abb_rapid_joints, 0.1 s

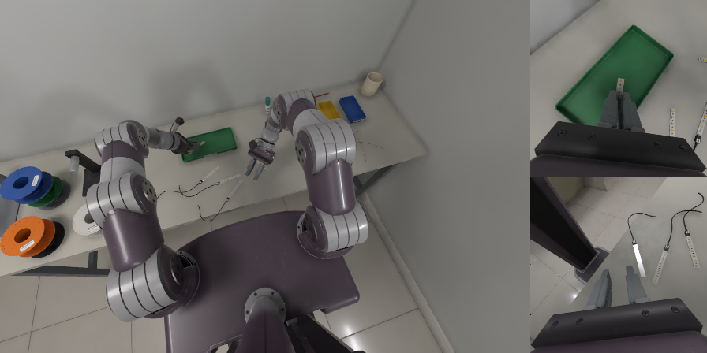R joints 2 52 45 56 -144 -69 -159, 385 -81 84, -49 56 -67, 76 65 0, 28. L joints 6 73 13 58 63 37 61, 621 126 55, 29 -51 -81, -86 -50 0, 11. Torso joints 755. Camera 4 -18 850, 42 -13 -90, -29 -96 0
T_ROB_R: MoveAbsJ [2.4,52.2,45.4,55.5,-144.4,-68.6,-159.2], vmax, fine, tool0;
T_ROB_R: g_MoveTo 28.0;
T_ROB_L: MoveAbsJ [5.7,73.0,13.4,58.5,63.2,36.6,61.4], vmax, fine, tool0;
T_ROB_L: g_MoveTo 11.0;
Set_torso [754.8];

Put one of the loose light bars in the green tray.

T_ROB_L: MoveAbsJ [6.6,73.9,12.6,57.4,62.3,36.9,62.4], vmax, fine, tool0;
T_ROB_L: g_MoveTo 0.0;
